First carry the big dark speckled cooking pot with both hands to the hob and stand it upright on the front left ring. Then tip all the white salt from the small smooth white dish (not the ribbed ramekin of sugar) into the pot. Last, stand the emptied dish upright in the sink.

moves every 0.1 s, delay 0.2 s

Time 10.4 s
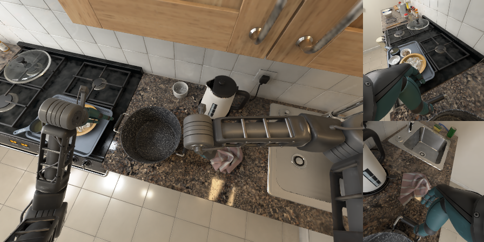C567 R513639285462590521584543469058t515510624i524583626m506583625r490540566e596579272 L419639315543588518587464467058t515489624i521417625m504416625r488416622e392635225 E505567

R497508501t500506500i500495500m500495500 L501509501t500495500i500505500m500505500r500505500
R493517503500499500500 L503519502
R489527504i500495500m500495500 L507529503500501500500i500505500m500505500r500505500
R487532506t500504500i500495500m500495500 L511533505t500496500i500505500m500505500r500505500
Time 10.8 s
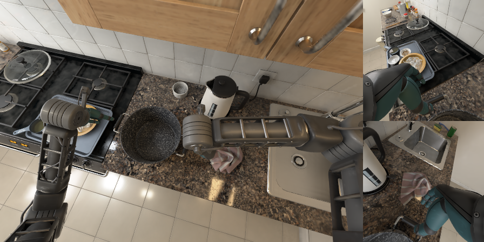C567 R512641285462590521584543469053t515513624i524581626m506581625r490540566e596579272 L419642316543588518587464467053t515487625i521419626m504419625r488419622e393635224 E505567

R486534507t500504500i500495500m500495500 L514534506t500496500i500505500m500505500r500505500
R487531507t500504500i500495500m500496500 L514531506t500496500i500505500m500505500r500505500
R490523505t500504500i500494500m500496500 L510523505t500496500i500505500m500505500r500505500
R493515503t500504500i500494500m500496500 L506515503t500496500i500505500m500505500r500505500
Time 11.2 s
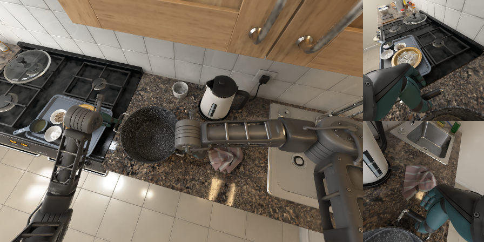C567 R507654288462590521585543469041t515518624i524574626m506574625r490540566e590585274 L424655318543588518587464466042t515482625i521426626m504425625r488425622e395637221 E505567

R496506502t500504500i500494500m500496500 L504506501t499496500i500506500m500505500r500505500
R498501502t500504500i500494500m500496500 L503501500t499496500i500506500m500505500r500505500
R499499501t500505500i500494500m500496500 L503499499t500495500i500506500m500505500r500505500
R498499501t500505500i500494500m500496500 L503500499t500495500i500506500m500505500r500505500
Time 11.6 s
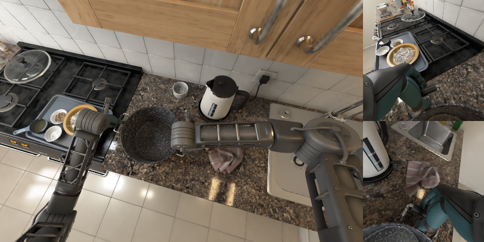C567 R504660289462590521585543469030t515523625i524567626m506569625r490540566e586589274 L426660319543588518587464466030t515477625i521433626m504431625r488431622e398639220 E505567

Rt499505500i500494500m500496500 L502500499t500495500i500506500m500505500r500505500
R499499501t499505500i500494500m500496500 L502499499t500495500i500506500m500505500r500505500
R499499500t500505500i500494500m500496500 Lt500495500i500506500m500505500r500505500
Rt500505500i500497500m500496501 Lt500495500i500506500m500505500r500505500
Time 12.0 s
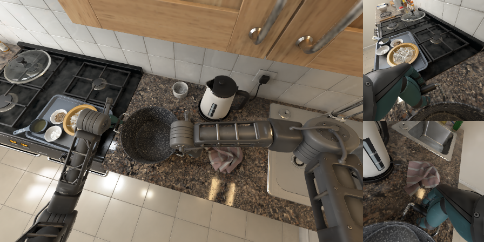C567 R503659289462590521585543469018t515529625i524559626m506564625r490540566e585589274 L427660318543588518587464466017t515471625i521440626m504438625r488438622e398639220 E505567

Rt500505500i500499499m500496500 Lt500495500i500502499m500505500r500506500
Rt500505500m500495500 Lt500495500i500501499m500505500r500506500
Rt500505500m500494500 Lt500495500m500505500r500506500
Rt500505500m500495500 Lt500495500m500505500
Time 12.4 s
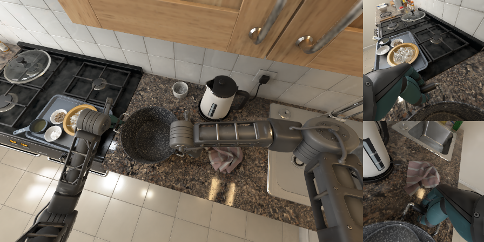C567 R503659289462590521585543469009t515535625i524559626m506559625r490540566e585589275 L427660318543588518587464466007t515465625i521443626m504444625r488445622e398639220 E505567

Rt500506500m500494500 Lt500498499i500502499m500500499r500503500
Rt501514494i498491497m500494496r500500499 Lt501485494i499511496m500503498
Rt503528486i496484494m499488492r500500497 Lt503471486i499519492m500506496
Rt506538477i495478490m499483488 Lt505463479i498524489m501510495
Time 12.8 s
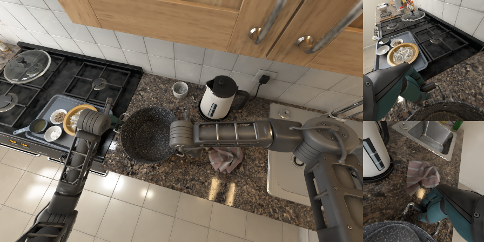C567 R503659289461590521585544469003t515538625i524559626m506555627r490540566e585589275 L428660318543588518587464466002t515462625i521443626m504448625r488450622e398639220 E505567

R500496500t505535479m499484490r500500497 L499497501t505466480i498523489
R501492501t505533481m500486492r500500497 L499492501t504467481r500501500e496498502
R500486501t503531482i492484493m500490495 L499485501i497523489e496497505
R500480501i491484493r500500497 L499478501t504469482m499506496r501506497e497497508
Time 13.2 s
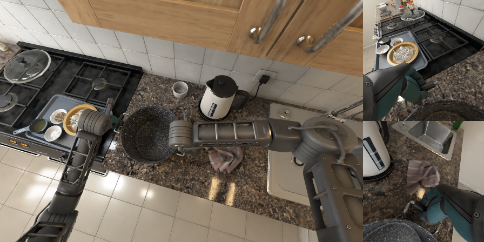C567 R502659290461590521584544469000t517544622i528554624m505549622r490540562e584589275 L428660318543588517587464466000t516457622i521445625m506453623r488450622e399639220 E505567

R499473500 L500471501r501506497e498498512
R500465500i494481491m499489493r500501497 L500465501e498497516
R500462492500502500500t504528484i498479490 L502461501500503500500
R499460481500507500500e501479504 L505460501500508500500
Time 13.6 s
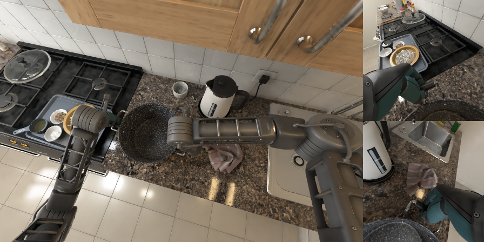C567 R502651290462590521585543469000t516547621i521556625m506549623r490540559e585586276 L429652318543588518587464466000t516456622i522445625m504454622r488452621e398638223 E505567

R498468469500511500500i494481491m498491495r500501499e496478505 L510467499500512500500
R496479461500514499500e493486505 L514478498500515500500
R495489457499516499500e489499504 L517488498500516500500t503470483i497524488r501502499
R493492456499517500500t501528484i497480491r500501499e486501504 L518491497500517500500
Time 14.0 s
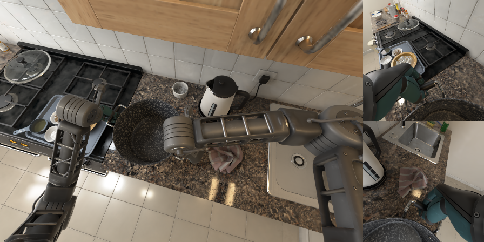C567 R502637280464590526580544460000t517546621i523555624m507548622r490542557e585578277 L432638317545588513582464456000t516456622i522445625m504454621r488453621e397636231 E505567

R493493460500516500500e486492506 L519492497500516500500
R493493466500514500500e485488506 L517493497501514500500
R494494474500511500500i497479490e486496504 L514494497501511500500
R495495480499508500500e489500502 L511495497500508500500e494495504
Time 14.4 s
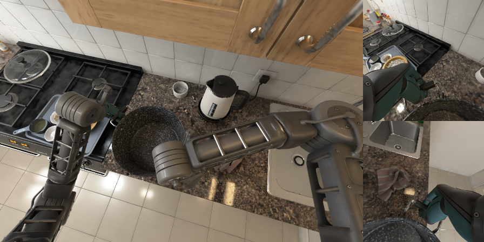C567 R499634263471590534569544442000t517547621i521555625m507548622r490543556e580576279 L440635315547588501570464438000t516456622i522445625m504454621r488453621e396635234 E505567

R497497488499505500500 L507496499500505500500t503471484m501506497r500503498e493495504
L502497500500503500500e495497502
R499499499t499528484i494481491 Le498499501
hold
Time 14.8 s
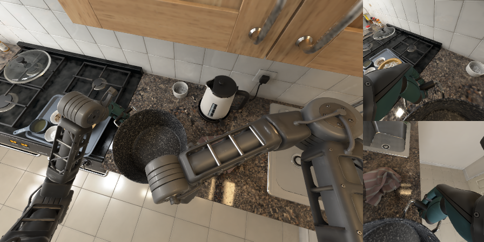C567 R498633256475590536562543435000t518547621i526554624m507548622r490543556e575575280 L444634314547588497563464431000t516456622i522445625m503454621r488453620e395634235 E505567

hold
Ri496479490
Lm502506496r500501500
R500499501
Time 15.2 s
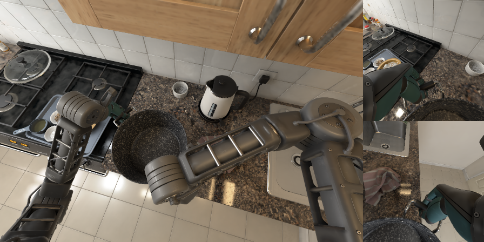C567 R497633256475590536562543435000t517547621i523555625m507548622r490543556e575576280 L444634314547588497563464431000t516456622i521445625m503455621r488453620e394633236 E505567

hold
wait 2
Lt503472485i498524488r501503499 B500501500
B501504499
Rt498527485m498492496 B501508498
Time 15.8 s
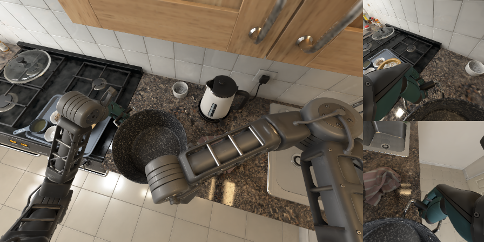C567 R498633256475590536562543435000t517547621i524555624m507548622r490543556e575576280 L444634314547588497563464431000t516456622i521445625m503455621r487453621e394633236 E505567

R499498501 B502512496
B503517495
B504521494
B504525494
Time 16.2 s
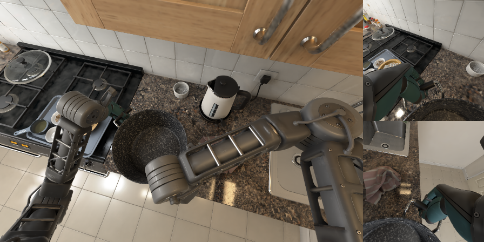C567 R498633256475590536562543435000t518547622i524555624m508548622r490543556e575576280 L444634314547588497563464431000t515456622i521445625m503455621r488453621e394633236 E505567

Lt503472485m502507495r500502499 B504529492
L500499500 B505533491
B506537490
Li499525487m501506496r501501499 B506541489
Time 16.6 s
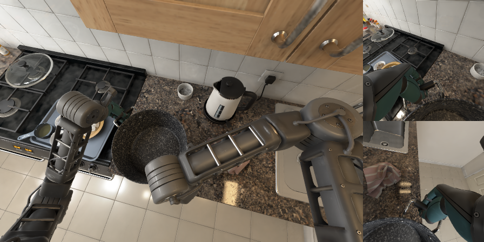C567 R498633256475590536562543435000t517547622i524555624m507548622r490543556e575576280 L444634314547588497562464431000t515456622i521445625m504455621r488453621e394633236 E505567

B506545488
Rt497527484 Lt502473486m501506497r501502499 B506548487
B505551486
B505555485
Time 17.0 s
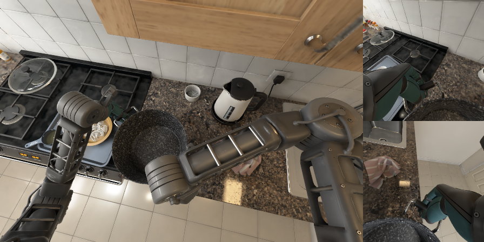C567 R498633256475590536562543435000t517547622i524555624m507548622r490543556e575576280 L444634314547588497562464431000t516455622i520445624m505455621r488453620e394633236 E505567

Lm502507495 B506558485
B506561484
Rt496527485 B504564483
B503566482
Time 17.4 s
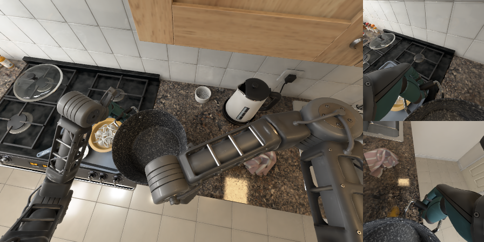C567 R498633256475590536562543435000t517547622i524555624m507548622r490543556e575576280 L444634314547588497563464431000t515455622i520446624m504455621r488453620e394633236 E505567

Lm501506497 B503569482
B503571482
B502573481
Lm501507495 B501574480
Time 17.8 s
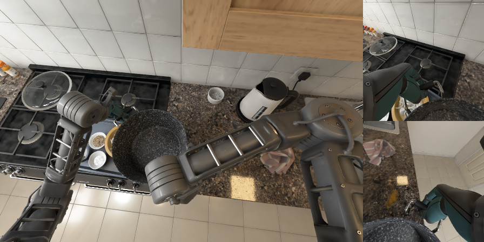C567 R498633256475590536562543435000t517547622i524555625m507548622r490543556e575576280 L444634314547588497563464431000t515455622i520446624m504455621r488453620e394633235 E505567

B499576480
Rt495527485m498492497 B498577480
Lm500504497 B497578480
B496578480
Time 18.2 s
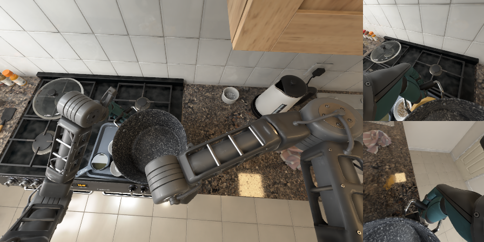C567 R498633256475590536562543435000t517547622i524555625m507548622r490543556e575576280 L444634314547588497563464431000t516455622i520446624m505455621r488453620e394633235 E505567

Lt501474486m499504498 B495578480
B494578479
B492577479
Rt494527484m498492496 Lt501474487m500506496 B491577480
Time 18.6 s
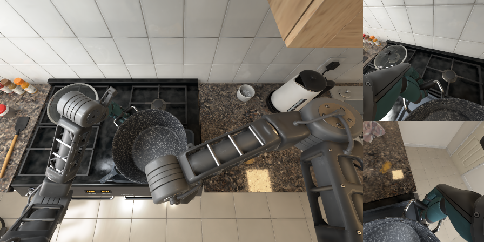C567 R497633256475590536562543435000t517547622i524555624m507548623r490543556e575576280 L444634314547588497562464431000t516455622i520446624m506455621r488453620e394633236 E505567

B491576480
B490575480
Lm499504498 B488573480
B487571481
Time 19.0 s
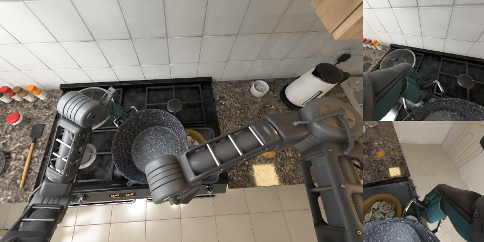C567 R497633256475590536562543435000t516547622i524555624m506548623r490543556e575576280 L444634314547588497563464431000t516455622i520446624m506455621r488453620e394633236 E505567

B487569482
Lm500506496 B487567482
B486565482
Li499525487m501507495 B485562483
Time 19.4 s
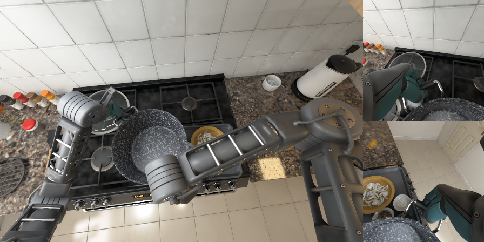C567 R497633256475590536562543435000t516547622i523555624m506548623r490543556e575576280 L444634314547588497562464431000t515455622i520446624m505455621r488453620e394633236 E505567

B486559484
Lm501508495 B486556485
B486553486
B486550486
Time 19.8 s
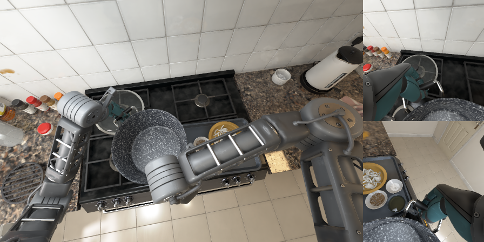C567 R497633256475590536562543435000t516547622i523555624m506548623r490543556e575576280 L444634314547588496563464431000t515455622i520446624m504456620r488453620e394633236 E505567

Lm500505497 B486546487
B487543488
Lm500504498 B488539489
Rt494527484m499493496 B489535490
